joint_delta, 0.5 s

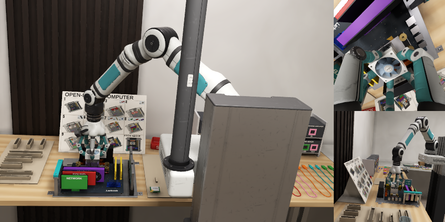R joints -48 52 85 0 43 48, 465 458 100, 0 0 -100, 100 0 0, 58, tips 0 -39 146, 35 -11 146, 20 31 145, -20 31 145, -34 -10 145. Torso joints 753. Base. Camera -950 377 805, 93 -15 -33, -12 -99 9

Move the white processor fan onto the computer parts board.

R500479505500516500485t500531485i461511478m485465480r514466481l536511478 B500500500
